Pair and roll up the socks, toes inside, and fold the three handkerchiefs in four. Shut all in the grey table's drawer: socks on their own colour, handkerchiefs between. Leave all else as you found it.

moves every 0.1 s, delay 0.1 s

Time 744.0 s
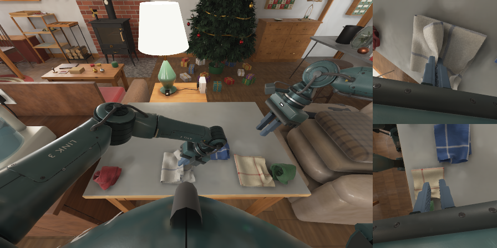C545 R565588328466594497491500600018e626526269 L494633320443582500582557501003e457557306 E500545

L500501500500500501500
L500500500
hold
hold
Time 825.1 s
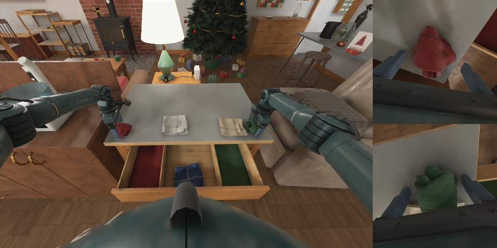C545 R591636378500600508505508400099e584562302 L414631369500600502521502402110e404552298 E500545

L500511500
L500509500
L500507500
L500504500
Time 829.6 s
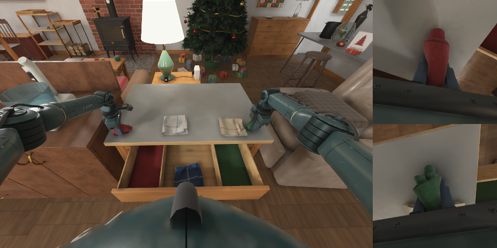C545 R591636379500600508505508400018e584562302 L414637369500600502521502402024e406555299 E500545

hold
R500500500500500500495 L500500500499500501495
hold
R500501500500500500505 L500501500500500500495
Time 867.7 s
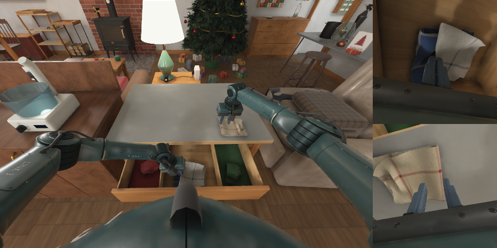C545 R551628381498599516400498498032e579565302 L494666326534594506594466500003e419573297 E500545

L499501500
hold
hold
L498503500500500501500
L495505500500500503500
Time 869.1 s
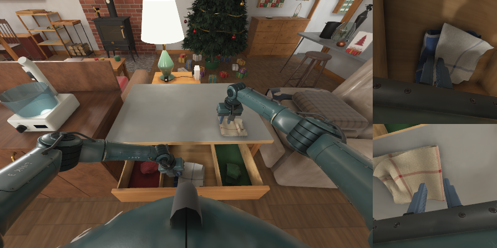C545 R551628381498599516400498498032e579565302 L492668326530595506595470500012e419573297 E500545

L498498500500499504500
L497493500500499506500
L496488500500500507500e505487508
L495482500500500508500
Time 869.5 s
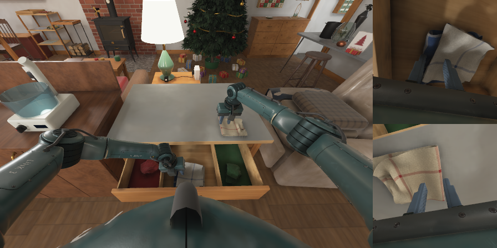C545 R551628381498599516400498498032e579565302 L491666326522597506597478500034e421572298 E500545

L493478500500499508500
L491475500499500507500
L489473500499500506500
L487472500500500506500
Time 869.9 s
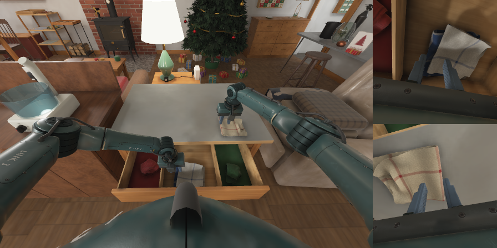C545 R551628381498599516400498498032e579565302 L488657326512599506599488501034e421565302 E500545

L486472500500500506500
L488475500500500504500
L490481500499499503500
L494490500
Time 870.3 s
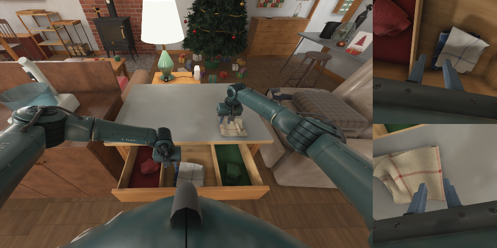C545 R551628381498599516400498498032e579565302 L482645326504600506600495501034e416557303 E500545

hold
hold
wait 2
R500502501500502499500 L487486500
R499505503500503498500 L474472500
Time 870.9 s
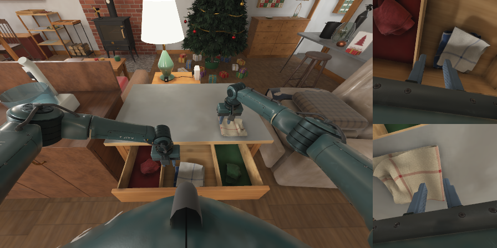C545 R551628381498599516400498498032e579565302 L481644326503600505600497502034e415555303 E500545

R497506504500503498500 L466465500e466473488
R497506504500503498500 L463466499
R499507503500503499500 L463472500500500500500
R499507502500502499500 L463477501500500499500
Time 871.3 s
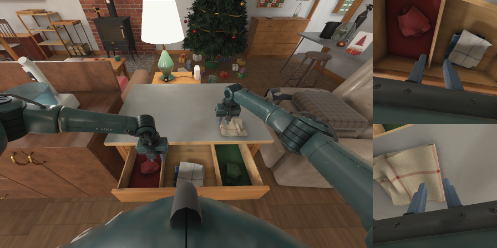C545 R550630382501599516400501502032e574565304 L468630325503600505600496502034e402545298 E500545

R499508501 L462481503500500499500
R499508501 L461483504501500499500
R500507500 L461485505501500498500
R500506500 L463485505501501497500e475491473
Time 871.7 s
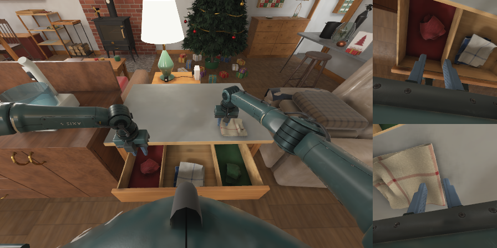C545 R549634383502599515400502504032e571566304 L451621327505600507600495502034e388540287 E500545

R500505500 L466487505501501498500e480492475
R500504500 L469489505501500498500e484495478
L475492504
R500501500 L481493503501500499500
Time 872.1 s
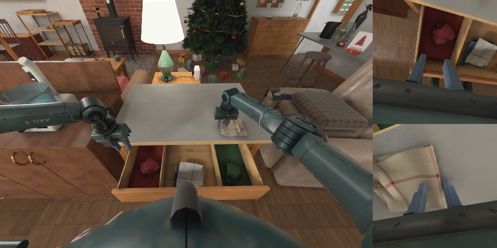C545 R550636383502599515400502504032e569567304 L436616329509599508600491501034e379537276 E500545

L489496502
hold
hold
R500500500
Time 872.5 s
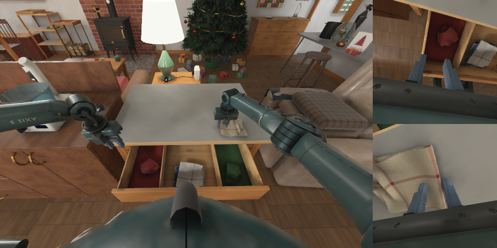C545 R550636383502599515400502504032e569567304 L431614330510599509599490501034e376537272 E500545

hold
R500501500
R500503500
hold
hold
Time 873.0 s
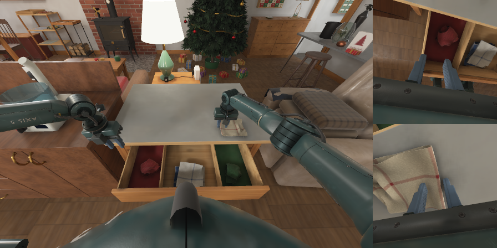C545 R550637383502599516400502504032e569567304 L431614330510599509599490501034e376537272 E500545

hold
hold
R500502500
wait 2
R502502500500501500495
R503502500
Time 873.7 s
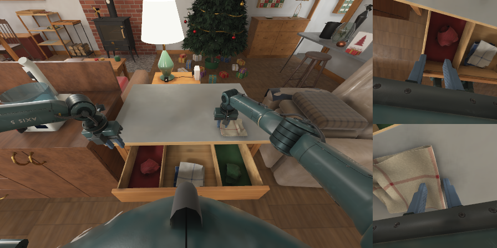C545 R550637383502599516400502504032e569567304 L431614330510599509599490501034e376537272 E500545

R504503499
R503503499500500501495
R504503500
R503503499500500500495
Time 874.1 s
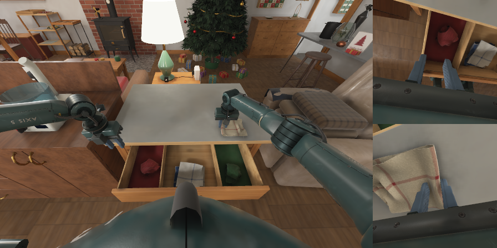C545 R551637383502599516400502505022e570567304 L431614330510599509599490501034e377537272 E500545

R504503499
R503503499500500500495
R503503499
R504503500499500500496
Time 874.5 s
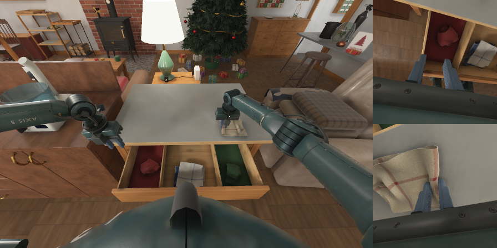C545 R552637383502599516400502505014e571567304 L431614330510599509599490501034e377537272 E500545

R504503500
R504503499500500500497
hold
R503503499500500500497
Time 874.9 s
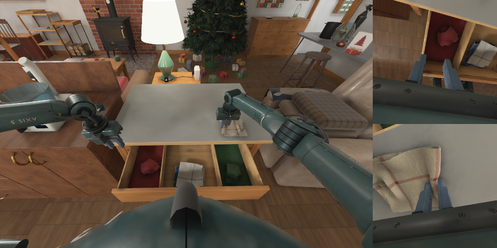C545 R553637383502599516400501505012e572567304 L431614330510599509599490501034e377537272 E500545

R501503500499500500497
R501503500499500500497
R501503499500500500497
R502503499500500500497
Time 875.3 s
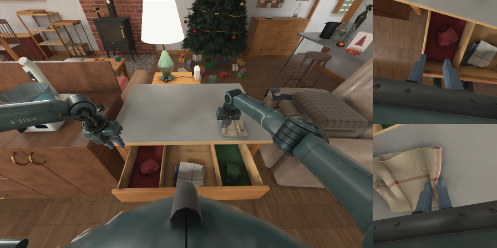C545 R553637383502599515400501505012e571567304 L431614330510599509599490501034e377537272 E500545

R502503500500500500497
R501503500500500500497
R501503499500500500494
R502503499500500500494
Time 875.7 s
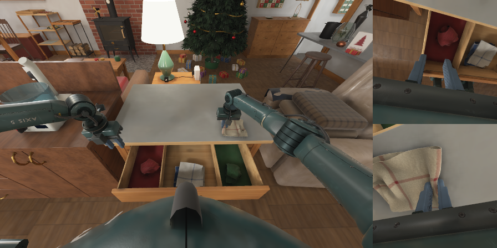C545 R553637383502599516400501505012e571567304 L431614330510599509599490501034e377537272 E500545

R503503500500500500495
R503502500500500500495
R503502499499500499495
hold
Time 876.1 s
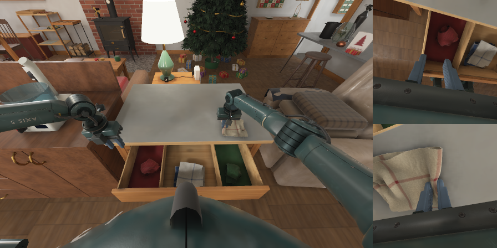C545 R553637383502599516400501505011e572567303 L431614330510599509599490501034e377537272 E500545

R501502500500500500500
R501502500
hold
hold
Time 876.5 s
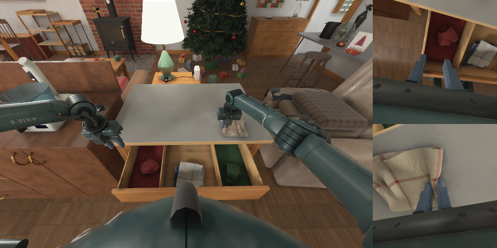C545 R554637383502599516400501505011e572567303 L431614330510599509599490501034e377537272 E500545

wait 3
R501501500
R501500500
hold
R501499500
hold
hold
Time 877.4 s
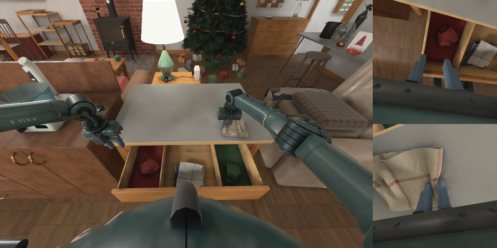C545 R554637383502599516400501505010e572567303 L431614330510599509599490501034e376537272 E500545

hold
R500496500
R500491500e507494501
R501487500
R502486500
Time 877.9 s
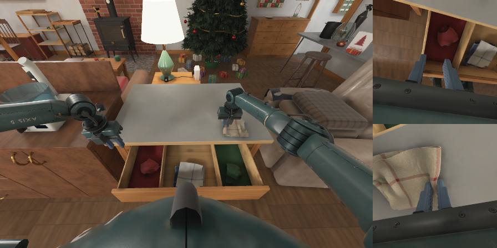C545 R554635383502599516400501505010e574566303 L431614330510599509599490501034e376537272 E500545

R503482500
R505478500
R506478500
R505482500
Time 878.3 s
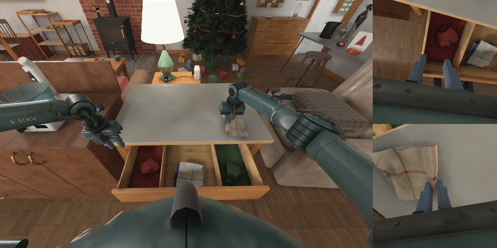C545 R556625383502599516400501505010e579562303 L431614330510599509599490501034e376537272 E500545

R503490500
R501497500
hold
hold
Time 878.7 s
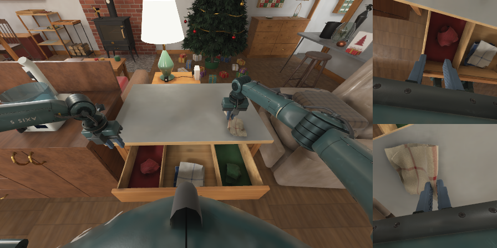C545 R557622383502599516400501505010e580561303 L431614330510599509599490501034e376537272 E500545

R501492500
R503484499
R504477498
R504475498
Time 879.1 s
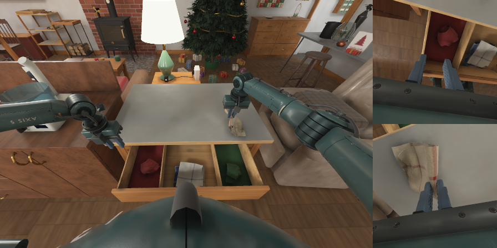C545 R558617383502599516400501505010e582560303 L431614330510599509599490501034e376537272 E500545

R504475498
R502477497
R500478494
R498479491499500500500
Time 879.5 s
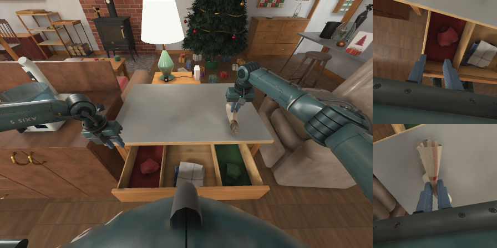C545 R559606381502599516400501504010e586556303 L431614330510599509599490501034e376537272 E500545

R496481488498500500500e509491498
R495483485498500500500
R493487482498500500500
R492491480498500500500
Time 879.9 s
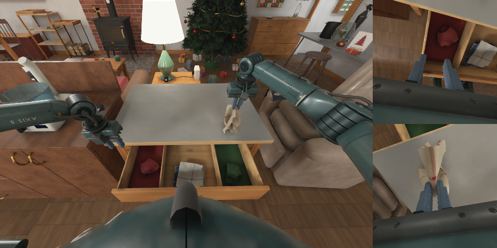C545 R557598374502599514400502504010e591553301 L431614330510599509599490501034e376537272 E500545

R489496477498500500500
R487499474498500501500
R483501469498500501500
R480501465498500501500
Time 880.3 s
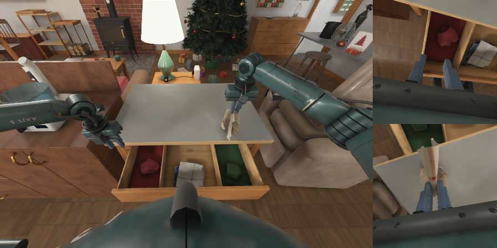C545 R552597365502599512400501504010e595554299 L431614330510599509599490501034e376537272 E500545

R478502463497500501500
R477502464e505504496
R478502466498500500500
R480502468498499500500
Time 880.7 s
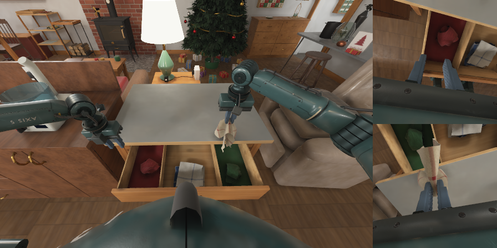C545 R541597347501600509400501504010e598557296 L431613330510599509599490501034e376537272 E500545

R481507471497499501500
R482513474497499501500
R483519476497499500500
R483524478497499500500
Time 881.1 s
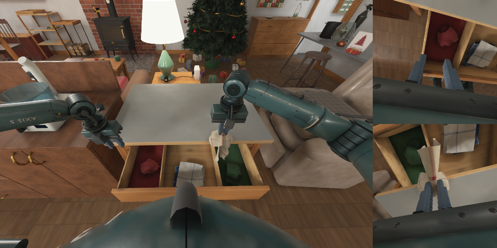C545 R534601336500600505400500503010e598560295 L431613330510599509599490501034e376537272 E500545

R485527482
R488528487498499501500
R492528492499500500500
R493528496
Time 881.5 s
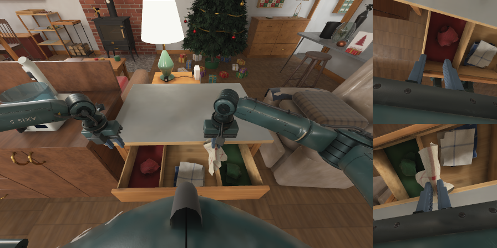C545 R529613329500600502400500502010e595567294 L431613330510599509599490501034e376537272 E500545

R494528498500500500500
R495528498
R496524498
R497518499e498504498
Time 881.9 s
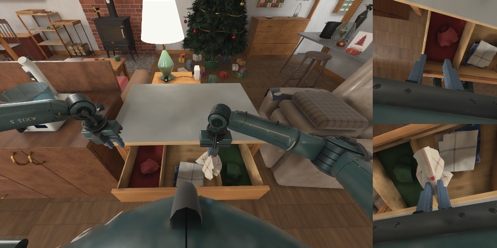C545 R526626328500600501400500502010e592574292 L431613330510599509599490501034e376537272 E500545

R499510500
R500503500
hold
hold
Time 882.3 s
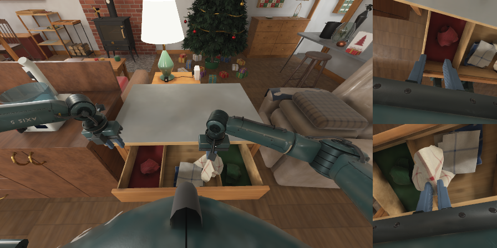C545 R526629328500600502400500502010e592574292 L431614330510599509599490501034e376537272 E500545

hold
hold
hold
hold
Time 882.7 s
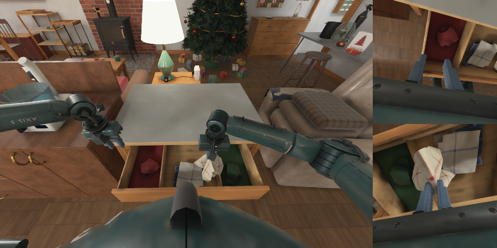C545 R526629328500600502400500502010e592574292 L431614330510599509599490501034e376537272 E500545

hold
hold
hold
L503502500500500496500
L506504501501501492500
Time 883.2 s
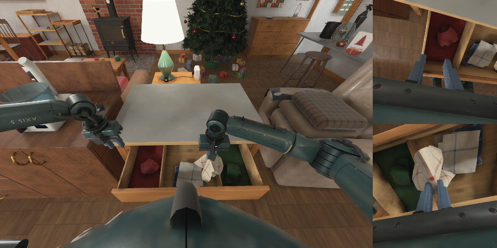C545 R526629328500600502400500502010e592574292 L431614330511599509599489500034e376537272 E500545

L508505502501501489500
L509505502501501487500
L511507501501501486500
L512507501501502484500
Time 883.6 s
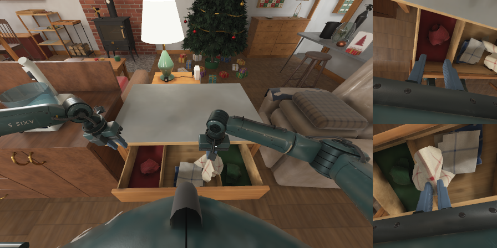C545 R526629328500600502400500502010e592574292 L435616330528596510596472499034e375540269 E500545

L513507502501502483500
L512507502502502483500
L512508502502502484500
L512508502502502484500
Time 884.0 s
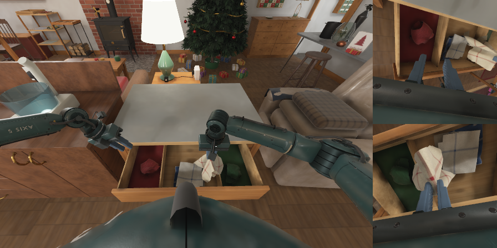C545 R526629328500600502400500502010e592574292 L440619331551585510586449495034e374545267 E500545

L513507502501502484500
L512506502501502485500
L510506502502501486500
L509505501502501488500
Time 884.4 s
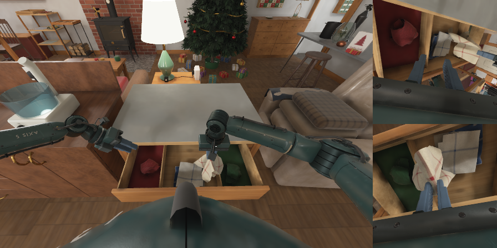C545 R526629328500600502400500502010e592574292 L445622332567573510574433492034e375550267 E500545

L507504501501501490500
L506503501501501493500
L503502500501501496500
L501500500
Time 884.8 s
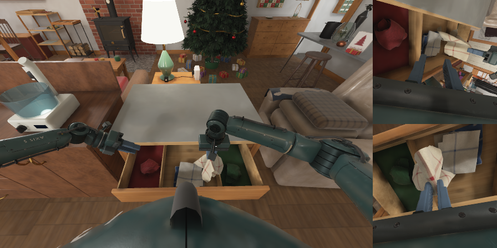C545 R526629328500600502400500502010e592574292 L448624332578562511563423490034e376555267 E500545

hold
hold
R500492500 L500498500499500500494
R499484500 L500495499
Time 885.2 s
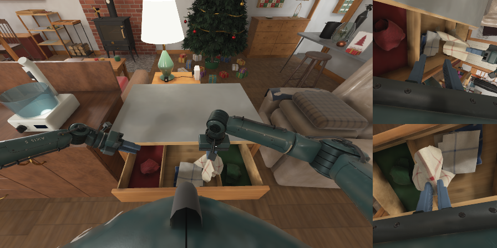C545 R526629328500600501400500502010e592574292 L448624332579561510562422490034e376555267 E500545

R499478501 L500493499
R499475501 L500492500
R499473501 L500491501
R500473500 L500491501
